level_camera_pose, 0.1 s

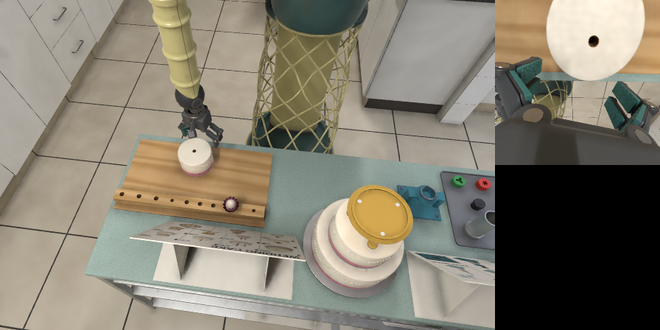R -165 900 693, 4 100 9, -91 0 41, 112. Camera 991, 0 84 54, 100 1 0
R459725423504600509409500541112

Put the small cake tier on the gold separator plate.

R458732423504600509409500541112
